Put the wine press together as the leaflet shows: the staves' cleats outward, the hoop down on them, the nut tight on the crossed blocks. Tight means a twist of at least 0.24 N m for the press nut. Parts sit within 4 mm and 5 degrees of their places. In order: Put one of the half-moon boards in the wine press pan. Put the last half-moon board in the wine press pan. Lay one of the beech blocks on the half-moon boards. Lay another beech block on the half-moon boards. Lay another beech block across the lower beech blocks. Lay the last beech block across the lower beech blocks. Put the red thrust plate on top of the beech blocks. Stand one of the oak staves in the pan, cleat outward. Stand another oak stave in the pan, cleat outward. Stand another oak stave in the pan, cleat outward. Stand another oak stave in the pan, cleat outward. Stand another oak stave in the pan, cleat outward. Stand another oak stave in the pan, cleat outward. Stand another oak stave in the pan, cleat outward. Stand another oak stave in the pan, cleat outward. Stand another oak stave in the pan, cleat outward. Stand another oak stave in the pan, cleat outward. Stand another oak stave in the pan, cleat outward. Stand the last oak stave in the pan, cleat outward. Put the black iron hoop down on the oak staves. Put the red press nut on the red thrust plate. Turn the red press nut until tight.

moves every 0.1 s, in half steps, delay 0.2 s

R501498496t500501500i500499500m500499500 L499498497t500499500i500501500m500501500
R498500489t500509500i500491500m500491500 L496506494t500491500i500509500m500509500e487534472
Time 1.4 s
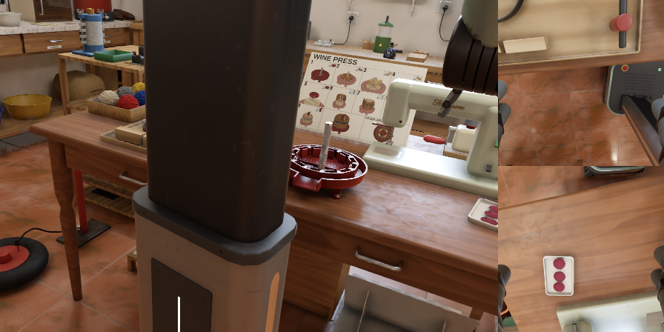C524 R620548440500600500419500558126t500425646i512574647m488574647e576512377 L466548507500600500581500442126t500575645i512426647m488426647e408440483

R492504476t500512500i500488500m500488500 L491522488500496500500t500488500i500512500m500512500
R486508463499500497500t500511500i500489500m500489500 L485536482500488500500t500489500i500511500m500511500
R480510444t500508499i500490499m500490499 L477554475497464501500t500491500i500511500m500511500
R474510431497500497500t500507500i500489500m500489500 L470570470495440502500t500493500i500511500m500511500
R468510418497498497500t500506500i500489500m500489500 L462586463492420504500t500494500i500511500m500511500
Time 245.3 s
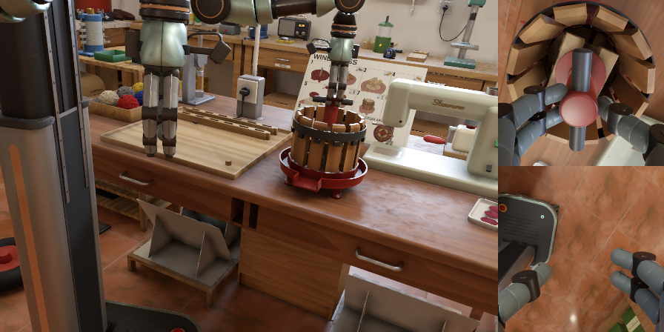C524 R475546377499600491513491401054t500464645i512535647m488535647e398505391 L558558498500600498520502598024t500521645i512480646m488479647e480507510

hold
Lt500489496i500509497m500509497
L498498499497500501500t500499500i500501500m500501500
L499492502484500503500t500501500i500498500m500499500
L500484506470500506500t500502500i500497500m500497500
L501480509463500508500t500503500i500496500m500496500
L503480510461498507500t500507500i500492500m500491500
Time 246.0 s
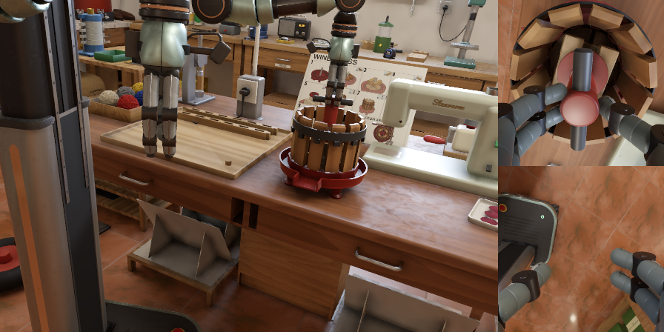C524 R475547377499600491513491401054t500464645i512535647m488535647e398505391 L558557498498600491521509597028t500523645i512478647m488478647e482507516

L519486500470496506500t500515500i500484500m500485500
L536490488482496504500i500487500
L542494471490496503500
L533498456496496501500
L517498436501494498500
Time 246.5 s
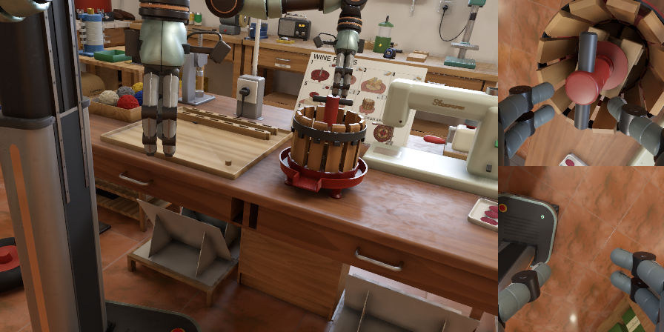C524 R474546378499600490513491401054t500464645i512535647m488535647e398505391 L564553497493594466518535592056t500537645i512464647m488464647e490502522

L495498424501494498500
L468498425501492498500
L443500441500492500500
L424500470500492500500
L418500502500494500500t500499500
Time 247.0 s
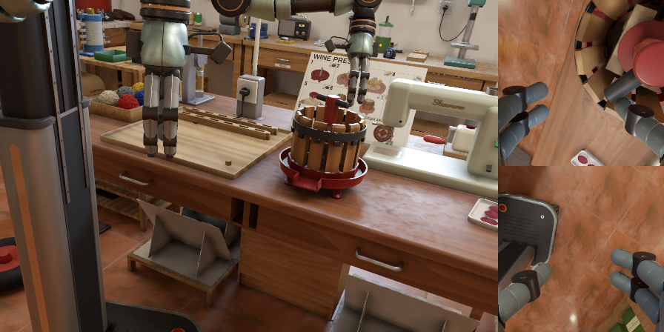C524 R475546377499600491513491401054t500464645i512535647m488535647e398505391 L564554480495593465512535593060t500540645i512462647m488462647e486505510

L428500536500494500500
L446500561497492501500
L478502579497492501500
L511502582499494502500
L544500571500494500500
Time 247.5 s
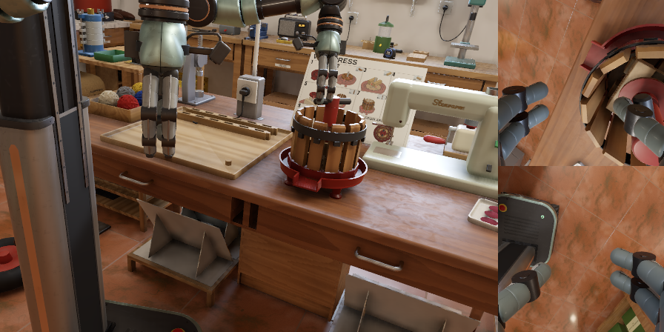C524 R474546377499600491513491401054t500464645i512535647m488535647e398505391 L547554486498593464506536593059t500538645i512462647m488462647e470510522

L569500550500492500500
L579500516500492500500
L581498482500494500500t500502501
L565498449501494498500
L543498428503492499500
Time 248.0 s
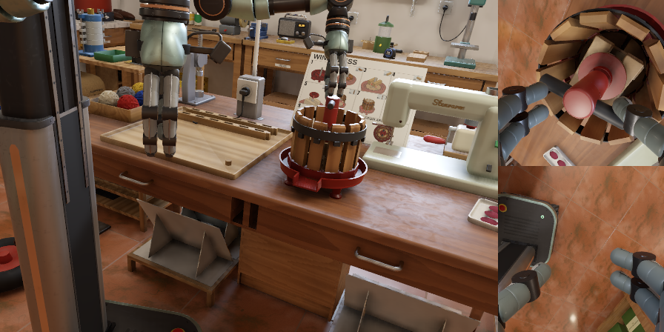C524 R475546378499600490513491401054t500464645i512535647m488535647e398505391 L562554499500593464499536593059t500538645i512462647m488462647e485503526

L508498420503492499500
L478498420501492498500
L446498438501492498500t500498499
L426498465500494500500
L418500498498494499500t500498499
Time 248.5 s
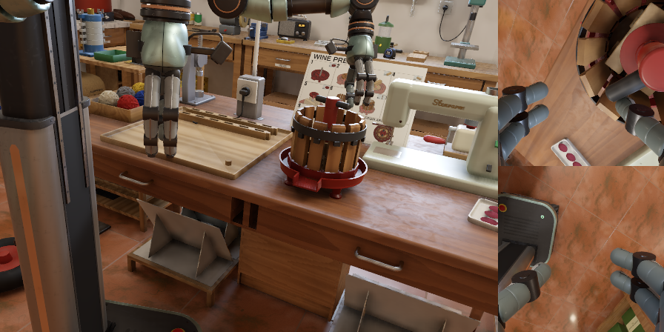C524 R475546377499600491513491401054t500464645i512535647m488535647e398505391 L566555480502593465493536593061t500541646i512462647m488462647e484506510

L424502528498492499500
L445500559499492502500
L470500576499494502500
L504502582499494502500
L536502577500494500500
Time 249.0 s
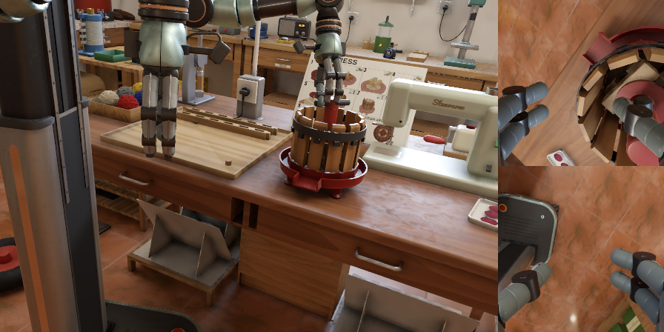C524 R474546377499600491513491401054t500464645i512535647m488535647e398505391 L549555485505593465487536593058t500538645i512462647m488462647e468510521

L566500553500492500500t500502501
L580500527500492500500
L579498488500494500500
L572498458501494498500t500501500
L548498432501492498500
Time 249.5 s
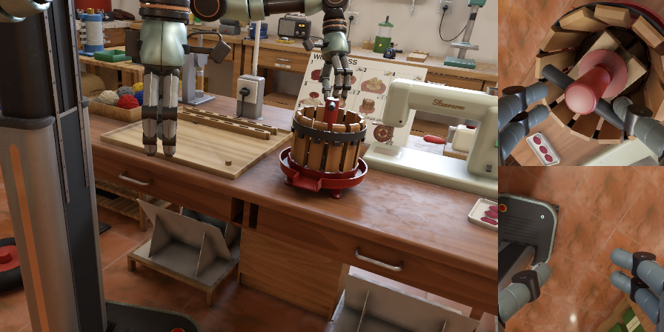C524 R475546378499600490513491401054t500464645i512535647m488535647e398505391 L563555500507593465481536591060t500539646i512462647m488462647e482505527

L516498419501492498500
L480498420501492498500
L452498434501492498500t500498500
L429500460500492500500
L421498491500494500500
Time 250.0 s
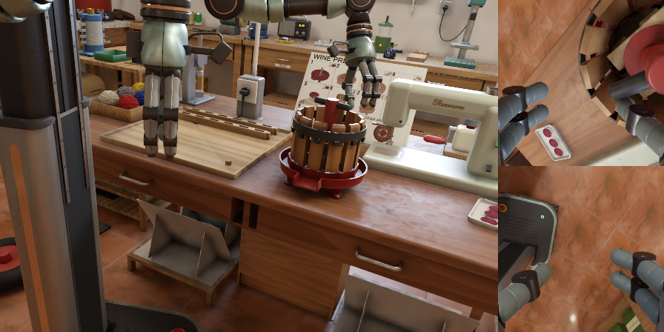C524 R475547377499600491513491401054t500464645i512535647m488535647e398505391 L569556481510593465475536590062t500541646i512462647m488462647e482507511

L424500523500494500500t500499499
L437502552499492502500t500499499
L464502576499492502500
L495502585500494500500t500501500
L530500577500494500500t500502500
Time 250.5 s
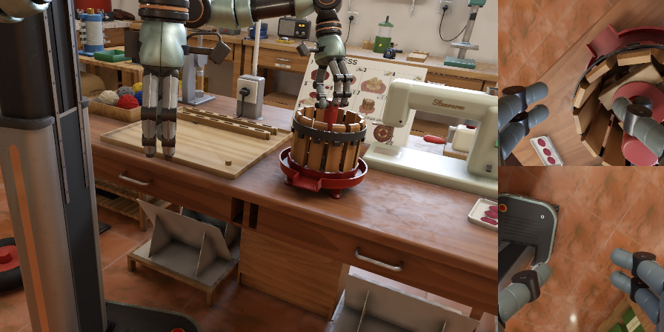C524 R474546377499600491513491401054t500464645i512535647m488535647e398505391 L551556485512593467469536588058t500537645i512462647m488462647e466511520

L557500561500494500500t500503501
L578498530500492500500
L584500498500492500500
L575498463500494500500t500501500
L552498438501494498500
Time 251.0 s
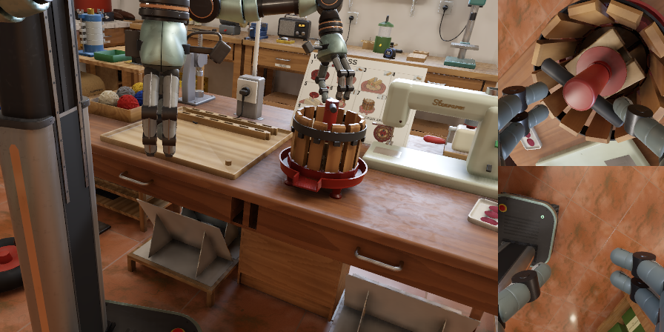C524 R475546378499600490513491401054t500464645i512535647m488535647e398505391 L564556500514593467463536586060t500540646i512462647m488462647e479506527

L522498421501492498500
L489498418501492498500t500499500
L457498431501492498500t500498500
L432498452500492500500
L420500486500492500500t500498500
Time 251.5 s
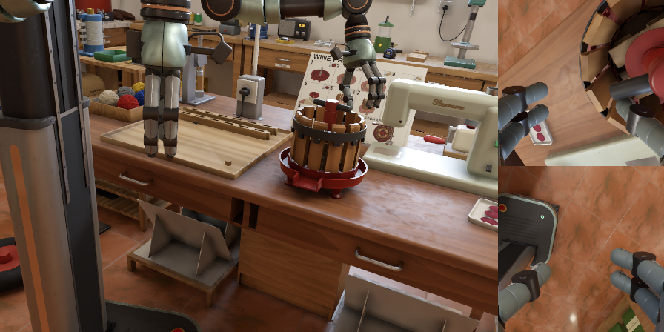C524 R475546377499600491513491401054t500464645i512535647m488535647e398505391 L571557482516593468458536583062t500541646i512462647m488462647e481507511

L418500515500494500500
L436500549500494500500
L457502572499492502500
L492502582497492501500
L520500581500494500500
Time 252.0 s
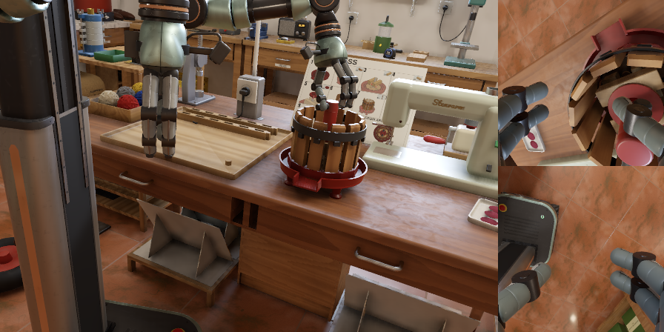C524 R474546377499600491513491401054t500464645i512535647m488535647e398505391 L553557485519594470452535580058t500538645i512462647m488462647e464511518

L533500561500496500500t500502500
L534500536500496500500
L520498516
hold
Lt500501500
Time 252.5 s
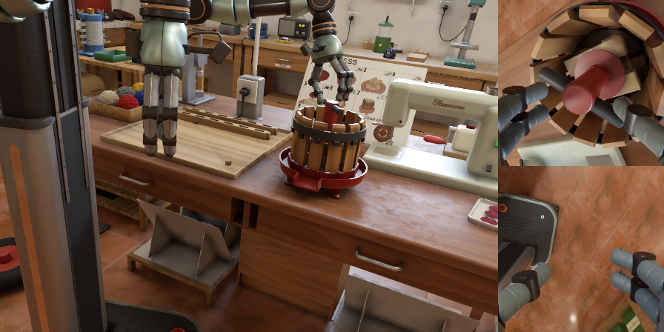C524 R475546377499600490513491401054t500464645i512535647m488535647e398505391 L559557501519593470448536577060t500539645i512462647m488462647e469508530

hold
L498500499502496501500
L499504496512480513500t500499500
L502510490525464526500
L501512485535456534500
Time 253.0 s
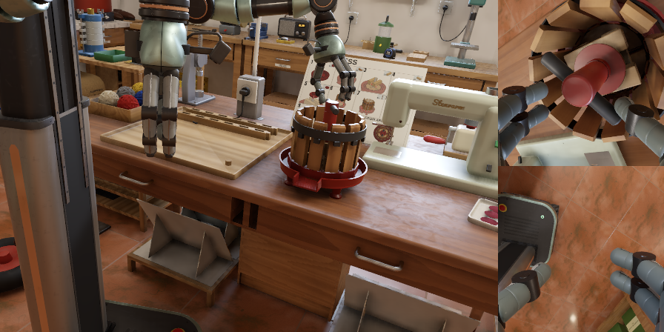C524 R475546377499600490513491401054t500464645i512535647m488535647e398505391 L559558501519594473445534576061t500540645i512462647m488462647e470509527

L502512484537464534500
L502506488525510520500
L502500494511562506500
L498498499502590501500
L498498499500596500500
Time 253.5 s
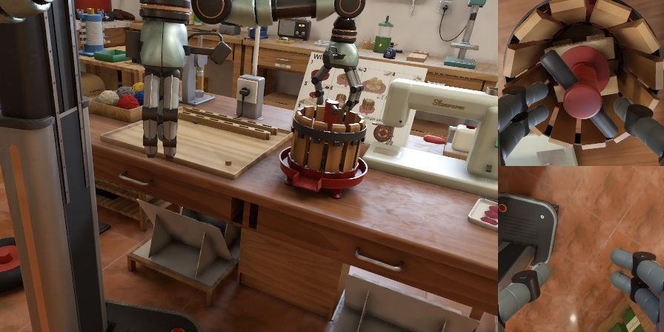C524 R475547377499600491513491401054t500464645i512535647m488535647e398505391 L560561498500600500432500573060t500539645i512462647m488462647e481507510

L499498496500598500500
L500498494500598500500
L498498493500598500500
L498498495500594500500i500501500
L497498497500578500500
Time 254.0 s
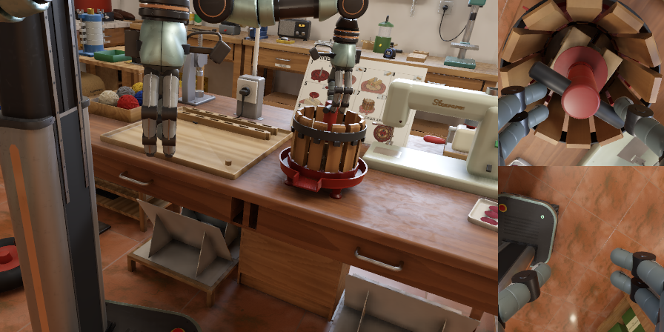C524 R475546377499600491513491401054t500464645i512535647m488535647e398505391 L560561497500600500513500599061t500539645i512461647m488462647e481507509

L497498497498554499500
L499500497498530499500i500502500
L498500499i500503500
Lt500497500m500502500
Lt500493499i500505499m500505499
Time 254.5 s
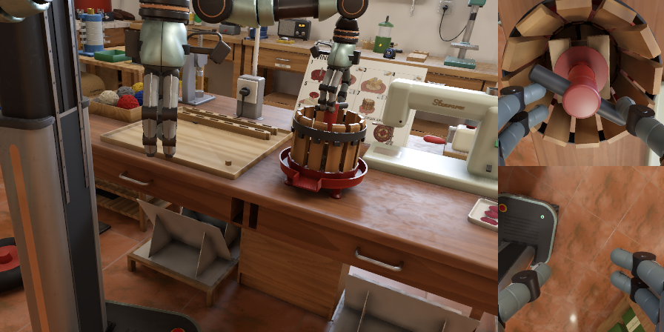C524 R474546377499600491513491401054t500464645i512535647m488535647e398505391 L560560497500600500558500581063t500541645i512460647m488462647e481507508

L498498499500502500500t500492499i500506499
L500494500500480500500t500499501i500499501m500497501
L499488502500460500500t500511501i500486501m500482502
L499472502500468500500t500521500i500478500m500473500
L493456502501488498500t500523499i500479499m500476499
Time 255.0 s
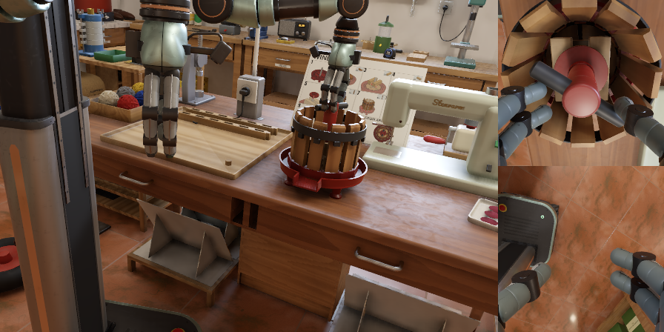C524 R475546377499600491513491401054t500464645i512535647m488535647e398505391 L560560497500600500544500590064t500541646i512458647m488461648e481507508

L475434504499500491500t500514499
L449424505499500485500t500508499m500494499
L427426508497500478500t500503500
L412438509497500473500
L416450508498500476500i500499500
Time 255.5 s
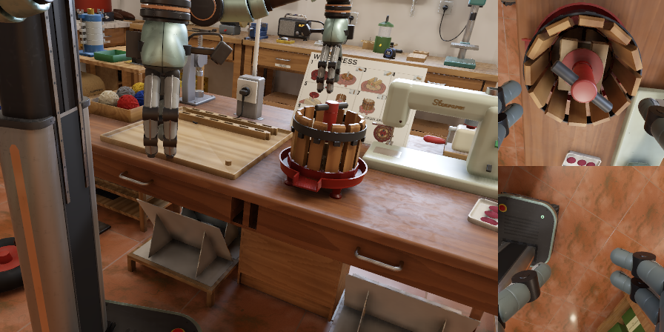C524 R475546377499600491513491401054t500464645i512535647m488535647e398505391 L551543498511599499539497592109t500563645i512438647m488437647e470511511

L432460507498500482500
L451472506498500489500
L469484504
L485492501
hold
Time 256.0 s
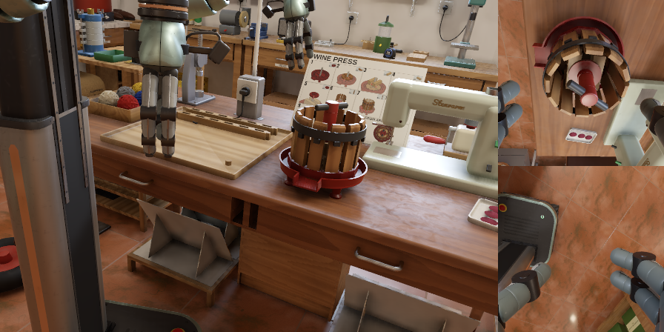C524 R474546377499600491513491401054t500464645i512535647m488535647e398505391 L535534500526597497538493592110t500564646i512437647m488437646e451513517

hold
hold
hold
hold
hold
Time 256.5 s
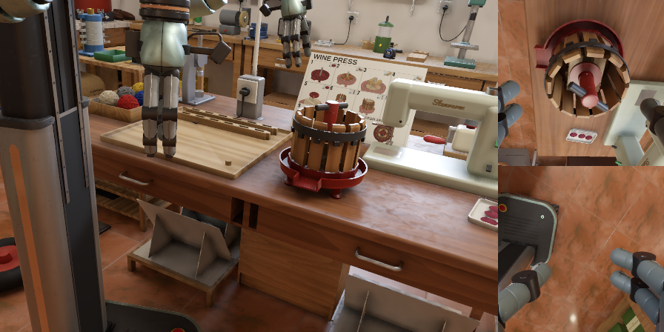C524 R475546377499600491513491401054t500464645i512535647m488535647e398505391 L535534500525597497538493592110t500564646i512437647m488437646e451513516

hold
hold
hold
hold
hold
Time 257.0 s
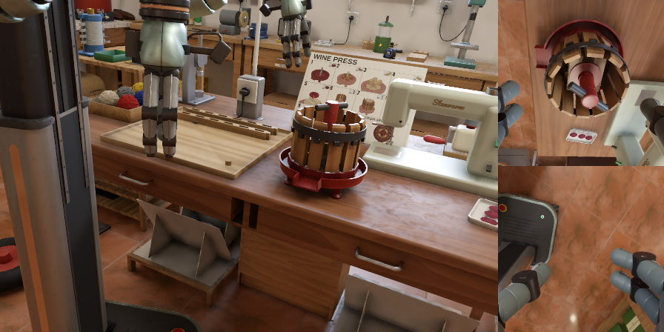C524 R475546377499600491513491401054t500464645i512535647m488535647e398505391 L535534500525597497538493592110t500564646i512437647m488437646e451513516

done
